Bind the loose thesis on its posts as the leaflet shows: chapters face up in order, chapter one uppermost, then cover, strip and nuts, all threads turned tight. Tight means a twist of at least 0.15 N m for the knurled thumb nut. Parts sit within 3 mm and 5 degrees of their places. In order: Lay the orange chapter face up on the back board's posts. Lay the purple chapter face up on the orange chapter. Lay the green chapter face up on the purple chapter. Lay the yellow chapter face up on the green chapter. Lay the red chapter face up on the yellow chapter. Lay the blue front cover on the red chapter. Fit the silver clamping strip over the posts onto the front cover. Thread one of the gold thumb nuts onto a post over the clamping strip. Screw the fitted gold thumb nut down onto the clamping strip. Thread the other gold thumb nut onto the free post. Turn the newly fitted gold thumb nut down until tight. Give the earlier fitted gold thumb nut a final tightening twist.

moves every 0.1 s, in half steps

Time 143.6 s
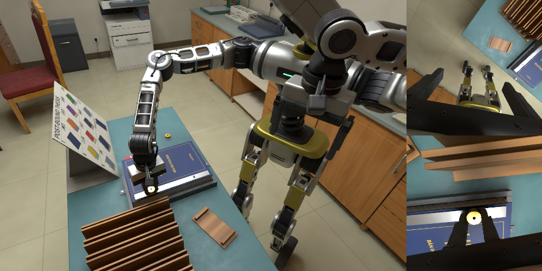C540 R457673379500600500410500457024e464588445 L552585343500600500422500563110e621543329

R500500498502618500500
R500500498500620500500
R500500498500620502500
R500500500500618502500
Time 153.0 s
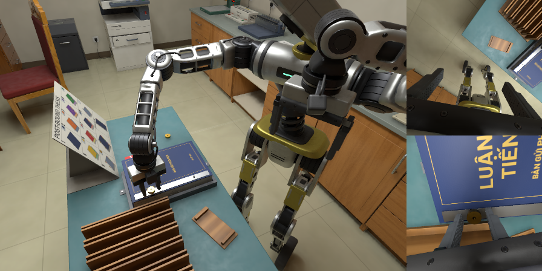C540 R457673379500600500584500554041e464587444 L551585343500600500422500563110e621543329

R499458506500496500500
R497450530498478498500
R494464568499450494500e488474573 Le502500500
R493482600497426492500
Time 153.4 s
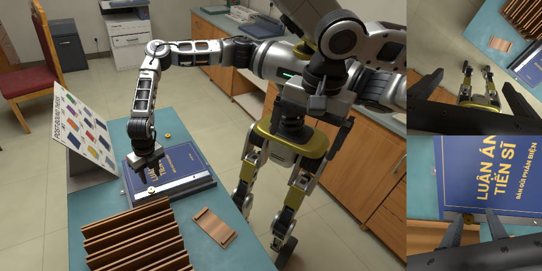C540 R456664389503600499568499574041e462582453 L552585343500600500422500563110e621543329

R494492616495416492500
R496498622495412494500
R496502620494412496500
R498504616492414495500
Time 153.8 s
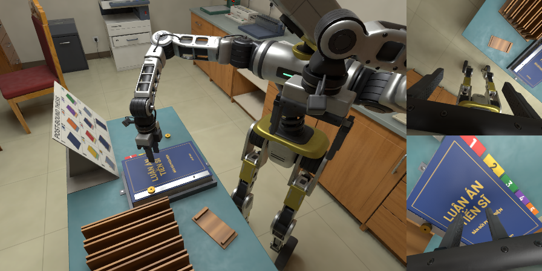C540 R455664415508600498510501600041e463582479 L551585343500600500422500563110e621543329

R498506614492416497500
R500510614494416499500
R500512612494418499500
R502516613494418501500
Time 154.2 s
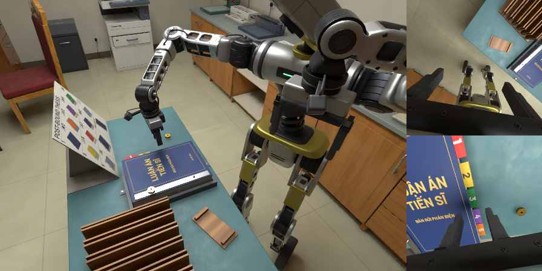C540 R455666440510600498450507587041e472584501 L551585343500600500422500563110e621543329

R504518613494418503500
R509522611496422506500e570512578
R511526607497424510500
R512528593499434510500
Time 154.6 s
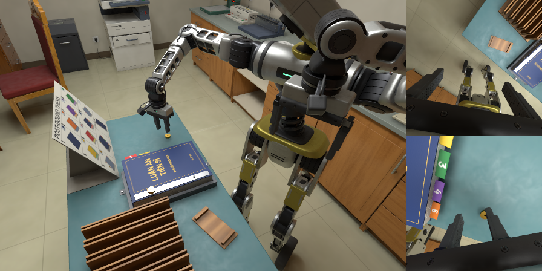C540 R457671463505600499411505545041e487586518 L551585343500600500422500563110e621543329

R514526575501448510500
R510518549501466508500
R504508522502486504500
hold
